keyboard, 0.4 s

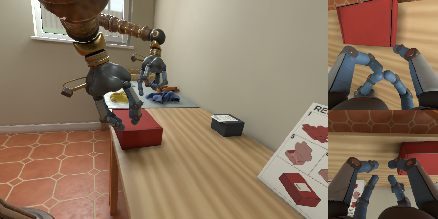R -98 224 541, 39 91 15, 34 -29 89, 42, tips 0 -30 179, 30 0 179, 0 32 180, -32 0 180. L -46 215 917, -3 93 -38, -92 13 38, 43, tips 0 49 189, 15 0 141, -1 -14 140, -14 0 141. Base. Camera 380, 3 31 95, 99 -10 0

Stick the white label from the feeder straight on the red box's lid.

R> d6 w6 k1 q1 l1 z2 thumb 0 -4 0 index 3 0 -1 middle 0 4 0 ring -3 0 0 L> a1 r1 x4 index -1 0 2 middle 0 2 1 ring 2 -1 1
